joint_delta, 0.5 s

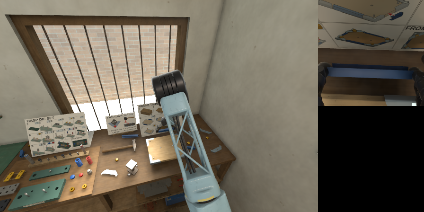R joints -12 44 -22 99 31 32 60, 804 -50 83, 20 0 -98, 3 -100 0, 145, tips 0 -86 176, 30 98 175, 0 83 179, -30 98 175. Torso joints 479. Base. Head -12 33. Camera 27 184 870, 82 -18 -55, -21 -98 0

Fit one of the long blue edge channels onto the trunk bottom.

R451388475637477477512485t500508503i500497501m500489503r500497501 B500500500
